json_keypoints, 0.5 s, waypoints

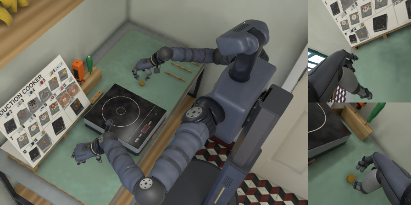R 548 -87 892, 0 1 -100, 92 40 0, 32, tips 15 23 124, 23 71 125, 6 71 125, -10 40 66, -21 39 60. L 411 480 963, 0 0 -100, -88 -48 0, 71, tips 15 12 123, 16 -104 124, 6 -44 74, -10 -40 66, -21 -39 59. Base. Camera -142 923 2253, 31 -53 -79, -80 -59 8
{"right": {"points": [548.3, -88.0, 1011.9, 524.0, -97.8, 891.9, 571.9, -76.9, 891.9], "thumb": [15.0, 23.3, 124.0], "index": [23.3, 70.6, 125.2], "middle": [6.3, 70.6, 125.0], "ring": [-9.9, 40.3, 66.1], "little": [-20.9, 39.5, 59.5]}, "left": {"points": [411.5, 480.3, 1083.0, 371.2, 458.5, 963.2, 451.0, 502.0, 962.9], "thumb": [15.3, 11.9, 122.9], "index": [15.6, -104.2, 124.3], "middle": [6.4, -43.7, 74.3], "ring": [-9.7, -40.3, 65.9], "little": [-21.2, -38.6, 59.1]}, "base": [0.0, 0.0, 0.000]}

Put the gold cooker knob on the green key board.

{"right": {"points": [548.4, -88.4, 989.2, 524.5, -98.9, 869.1, 572.4, -77.6, 869.2], "thumb": [15.0, 23.6, 124.0], "index": [23.3, 70.1, 125.3], "middle": [6.3, 70.2, 125.1], "ring": [-10.0, 40.3, 66.5], "little": [-21.0, 38.7, 58.7]}, "left": {"points": [411.8, 480.3, 1082.9, 371.5, 458.4, 963.0, 451.6, 502.0, 962.8], "thumb": [14.9, 11.6, 123.2], "index": [15.6, -105.3, 124.1], "middle": [6.4, -43.7, 74.4], "ring": [-9.7, -40.3, 65.0], "little": [-20.7, -38.8, 58.7]}}
